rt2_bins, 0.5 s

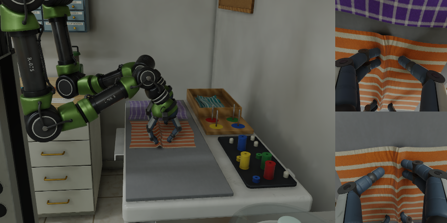R 474 -113 27, -2 0 -100, -100 0 2, 31, tips 0 -21 142, 12 26 145, -12 28 145. L 480 60 27, -2 0 -100, 100 0 -2, 32, tips 0 22 142, 12 -28 145, -12 -27 145. Base. Camera 353 -1169 513, 12 93 -34, 99 -12 2

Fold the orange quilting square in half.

0 123 128 128 128 128 128 205 128 113 136 128 138 132 128 138 132 123 128 128 128 129 128 171 128 148 137 128 114 133 128 114 133 128 128 128
